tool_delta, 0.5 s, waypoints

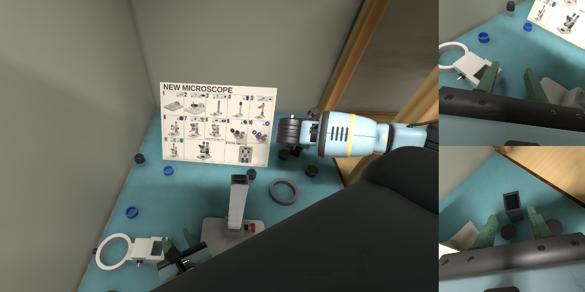R 289 518 526, 47 67 58, 77 1 -63, 53. L -112 546 183, -42 48 77, 90 8 44, 46. Base. Head -26 47. Camera 646, 0 73 68, 100 0 0

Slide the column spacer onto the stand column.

R493502509499499501500 L500500500
